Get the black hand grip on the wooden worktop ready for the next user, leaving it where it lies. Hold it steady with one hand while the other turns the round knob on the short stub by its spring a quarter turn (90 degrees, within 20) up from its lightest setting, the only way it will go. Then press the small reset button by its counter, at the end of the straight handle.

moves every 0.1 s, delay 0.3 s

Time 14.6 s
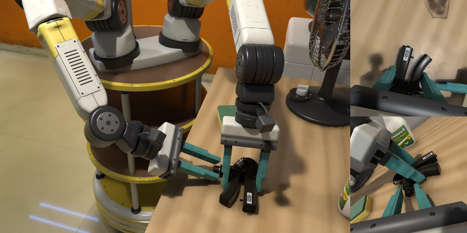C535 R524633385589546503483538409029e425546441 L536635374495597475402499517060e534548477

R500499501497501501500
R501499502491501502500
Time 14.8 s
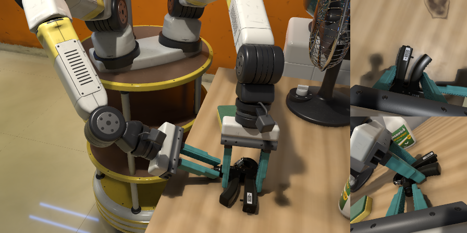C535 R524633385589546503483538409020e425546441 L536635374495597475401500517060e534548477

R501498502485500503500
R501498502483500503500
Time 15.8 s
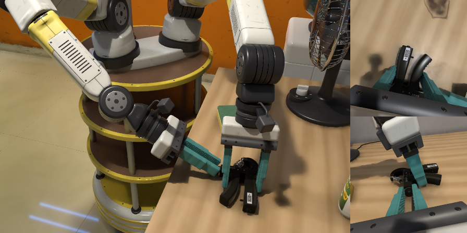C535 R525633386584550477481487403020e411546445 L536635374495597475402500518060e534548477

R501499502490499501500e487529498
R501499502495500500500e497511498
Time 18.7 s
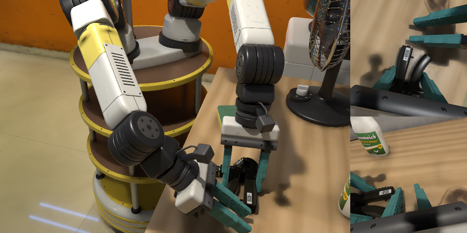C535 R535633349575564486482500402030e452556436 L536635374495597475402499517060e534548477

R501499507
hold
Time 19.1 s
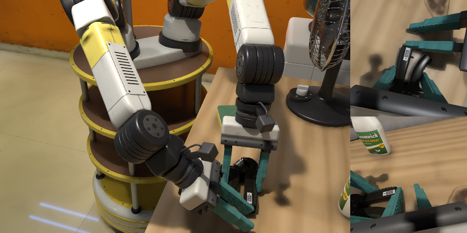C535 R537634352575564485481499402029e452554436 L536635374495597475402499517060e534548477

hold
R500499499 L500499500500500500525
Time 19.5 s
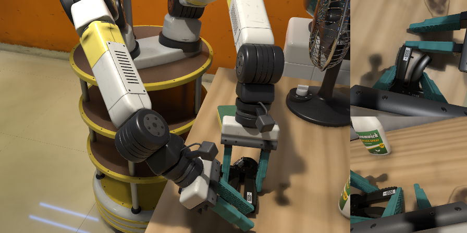C535 R537634352575564485481499402029e452554436 L536635374495597475402499517060e534547477

R492482494
R489475496
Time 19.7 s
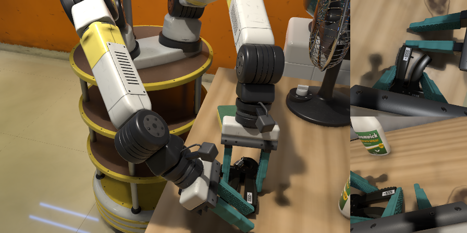C535 R537634351575564485481499402029e452554436 L536635374495597475402499517060e534548477

R487471498
R485469499
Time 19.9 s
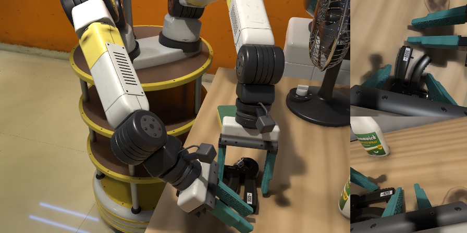C535 R535631349575564485481500402030e452556436 L536635374495597475402499517085e534548477

R485469501 L500497503
R486470502 L501487505
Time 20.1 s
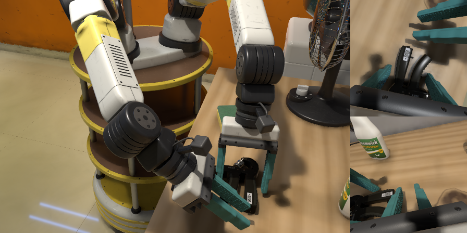C535 R532626348575564485481500402030e451554436 L536635374495597475402499517085e534548477

R488472502 L502474508
R489476502 L502461512
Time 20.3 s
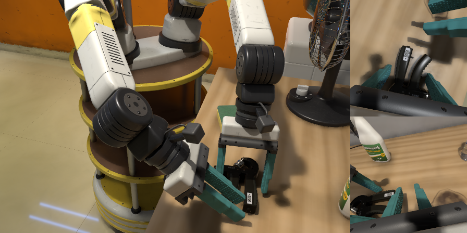C535 R529619347575564485481500402030e450550438 L536635374495597475402499517085e534548477

R490479502 L502455514
R493484502 L502458513
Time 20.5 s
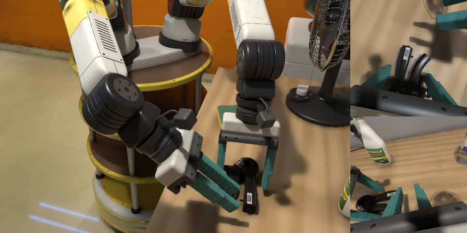C535 R526613348575564485481500402030e448547439 L536632375495597475402500517085e534546478

R496489502 L502468510
R498495502 L501482506
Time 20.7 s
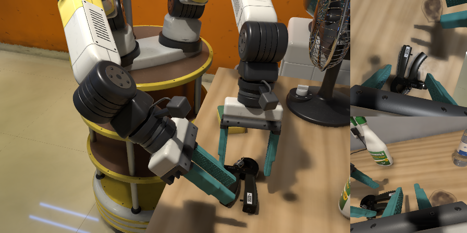C535 R524608348575564485481500402030e447544440 L537622377495597475402500517085e535541481

R499497501
hold
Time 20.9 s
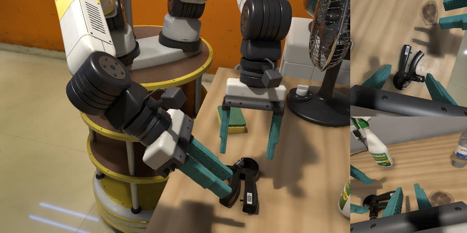C535 R522605348575564485481500402030e446543441 L537614380495597475402500517085e535536484

R501499502
hold
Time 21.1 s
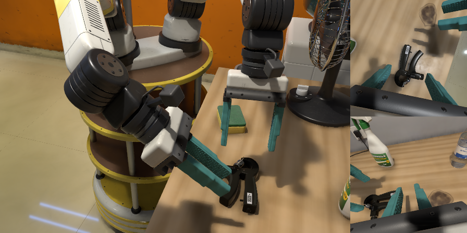C535 R522604348575564485481500402030e446542441 L537611380495597475402500517085e535534485

hold
hold
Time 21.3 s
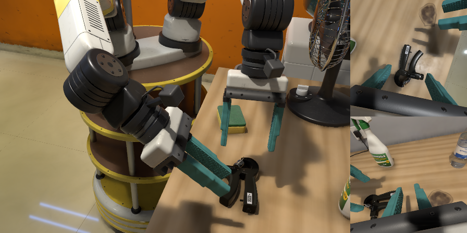C535 R522604347575564485481500402030e446542441 L537611380495597475402499517085e535534485

hold
hold
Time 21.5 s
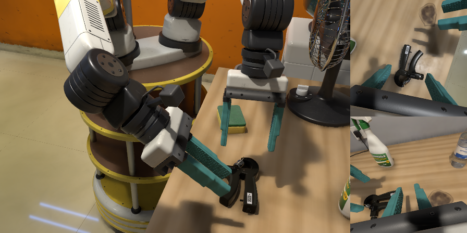C535 R522604348575564485481500402030e446542441 L537611380495597475402499517085e535534485

hold
hold
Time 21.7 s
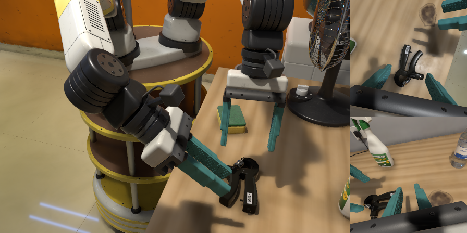C535 R522604348575564485481500402030e446542441 L537611380495597475402499517085e535534485

hold
hold
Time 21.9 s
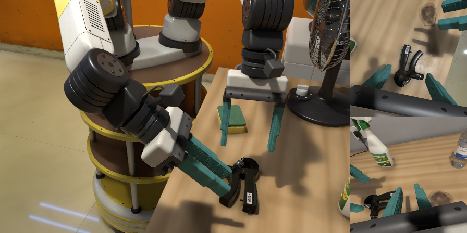C535 R522604348575564485481500402030e446542441 L537611380495597475402499517085e535534485

done
